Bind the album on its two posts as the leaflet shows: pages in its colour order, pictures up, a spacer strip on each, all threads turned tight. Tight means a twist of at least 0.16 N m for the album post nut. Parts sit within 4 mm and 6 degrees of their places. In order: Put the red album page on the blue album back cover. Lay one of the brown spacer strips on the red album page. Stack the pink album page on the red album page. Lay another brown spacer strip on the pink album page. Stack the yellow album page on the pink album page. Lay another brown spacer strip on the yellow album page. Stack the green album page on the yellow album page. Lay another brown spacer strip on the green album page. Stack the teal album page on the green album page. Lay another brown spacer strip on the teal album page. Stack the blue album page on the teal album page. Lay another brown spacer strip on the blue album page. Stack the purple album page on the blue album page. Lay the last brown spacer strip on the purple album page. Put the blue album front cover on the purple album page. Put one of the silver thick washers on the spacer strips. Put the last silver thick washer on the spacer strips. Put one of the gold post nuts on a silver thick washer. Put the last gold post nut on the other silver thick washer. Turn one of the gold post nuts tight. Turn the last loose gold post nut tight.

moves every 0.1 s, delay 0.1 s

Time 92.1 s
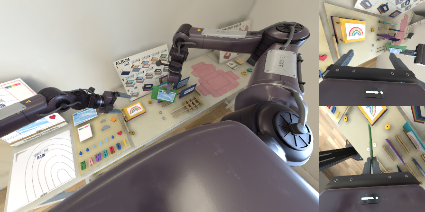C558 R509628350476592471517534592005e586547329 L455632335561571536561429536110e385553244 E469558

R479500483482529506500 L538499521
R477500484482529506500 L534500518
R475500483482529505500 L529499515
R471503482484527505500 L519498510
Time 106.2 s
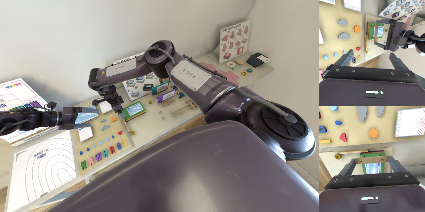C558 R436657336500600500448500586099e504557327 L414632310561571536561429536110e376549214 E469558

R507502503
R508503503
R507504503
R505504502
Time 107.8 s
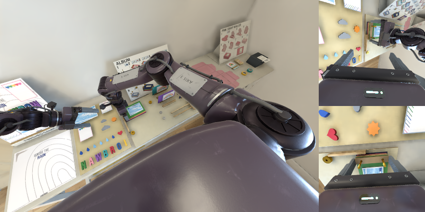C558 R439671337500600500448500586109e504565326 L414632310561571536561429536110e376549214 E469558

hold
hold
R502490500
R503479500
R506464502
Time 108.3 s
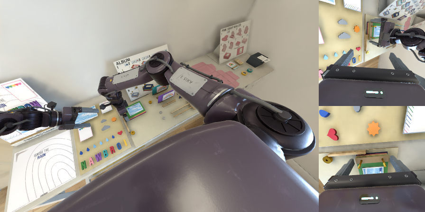C558 R439669337500600500448500586110e504564326 L414632310561571536561429536110e376549214 E469558

R513454506e514470513
R530461516
R546476524500500499460
R554486530500500500460
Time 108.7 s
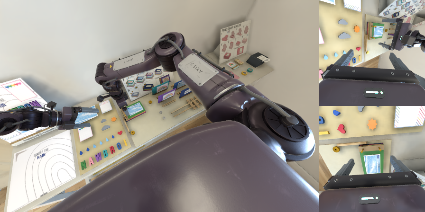C558 R448652343500600500448499586110e519551335 L414631310561571536561429536110e377549214 E469558

R556491531500500500460 L502500500
R556492531e542489509
R554491531
R551492533500500500460
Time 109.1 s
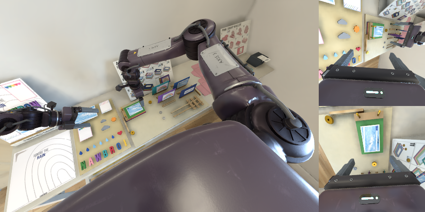C558 R471647357500600501448499586093e539546340 L414631310561571536561429536110e376549213 E469558

R550495536501500500460
R546497542502500501465
R543499546502500501500
R539500546503501502500e512500499
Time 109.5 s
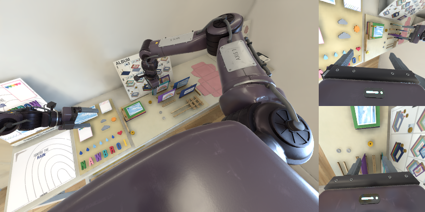C558 R492646375498600502448497586050e553545340 L414631310561571536561429536110e376549213 E469558

R535500543503501502500
R527499532
R517499519502500500500
R508499508
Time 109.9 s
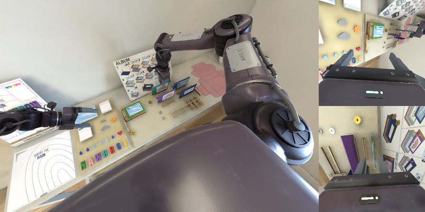C558 R505646391496600505449494586036e557545339 L414632310561571536561429536110e376549213 E469558

hold
hold
hold
hold
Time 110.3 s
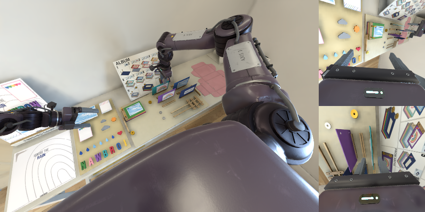C558 R506646393497600506449493586036e557545340 L414632310561571536561429536110e376549213 E469558

hold
R499500498
hold
hold
hold
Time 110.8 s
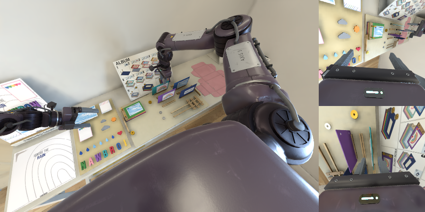C558 R506646392497600506449493586036e557546340 L414632310561571536561429536110e376549213 E469558

R500510500
R500521500501500501500
R500526500
R500523501500500500464
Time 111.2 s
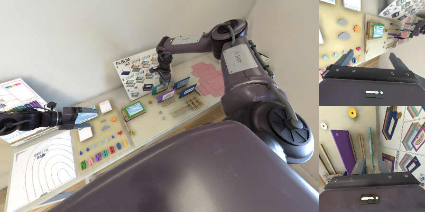C558 R505654393496600507449492586036e555550340 L414632310561571536561429536110e376549213 E469558

R500513500500500500500
R500503499
hold
hold
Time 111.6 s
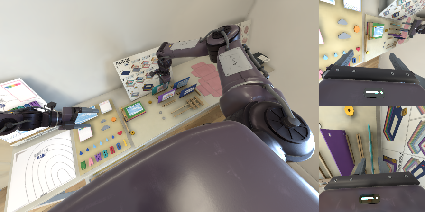C558 R505658393496600507449492586028e554552340 L414632310561571536561429536110e376549213 E469558

hold
hold
hold
R501498499
R501490498
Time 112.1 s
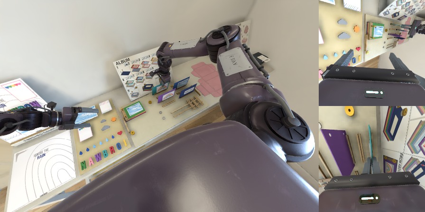C558 R505658393496600507449492586005e554552340 L414632310561571536561429536110e376549213 E469558

R501479497 L501499499
R502462496 L505499501
R503447495 L510499504
R503441491498503501500 L518499509
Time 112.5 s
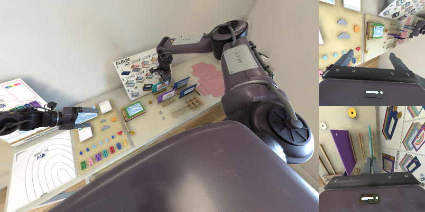C558 R506648392496600507449492586005e557547340 L414632310561571536561429536110e376549213 E469558

R502446485495507501500 L526499514
R499468476490515502500 L534499518
R497490467485522503500 L538500521e506502529
R496501463483525504500e505502499 L539500522
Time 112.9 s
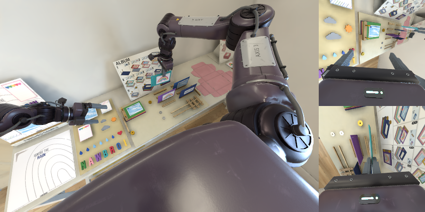C558 R506627387494600501460497592005e564539338 L425631317561571536561429536110e376551221 E469558

R496501463483526505500 L540499522
R495500463484526505500e513506497 L540499521
R495500462483526504500e516506496 L540499521
R494499463483526505500e519509494 L540498521
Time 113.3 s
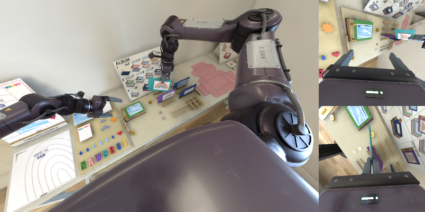C558 R504628370484597480497520598005e570541336 L442632327561571535561429536110e380552233 E469558

R494499464483526505500 L539499521
R493499465483525505500 L539499522
R492499465483525505500 L538499521
R491500465484526504500 L534499518
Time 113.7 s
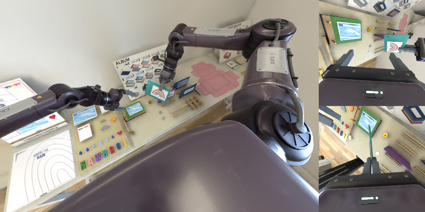C558 R500628353465587465535547581005e584548330 L462631339561571535561429536110e389555251 E469558

R488501467484526504500 L528499515
R480503471485524505500 L520499510e515501517
R474505477486521505500 L511499505
R476505484490516503500 L504499502
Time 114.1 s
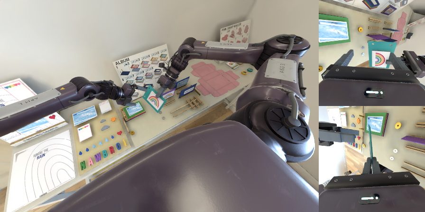C558 R493629341446575462557566550005e592554325 L473631345561571536561429536110e394556258 E469558

R483504490494510502500
R491501495498505501500
R498500498
hold
